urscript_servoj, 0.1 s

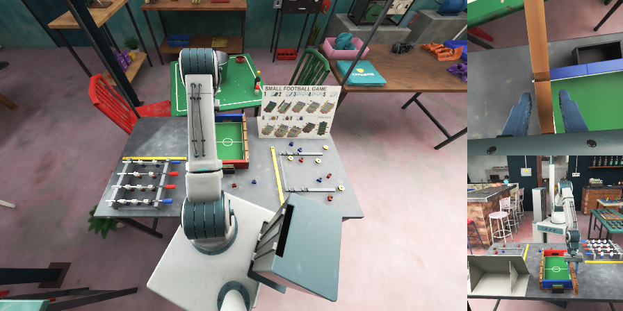R joints 64 53 4 86 -11 24 17, 369 -572 110, 12 -27 -96, -94 -35 -2, 34. Torso joints 593. Base. Head -67 56. Camera -49 84 812, 22 -51 -83, -92 -39 0
servoj([1.1106, 0.9234, 0.0665, 1.5014, -0.1879, 0.4251, 0.2945])
rq_move(177)
set_torso([0.593])
set_base([0.000, 0.000, 0.0000])
set_head([-1.1743, 0.9786])

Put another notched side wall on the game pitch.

servoj([1.1097, 0.9278, 0.0655, 1.4970, -0.1879, 0.4232, 0.2948])
set_base([0.000, 0.000, -0.0001])
set_head([-1.1732, 0.9782])
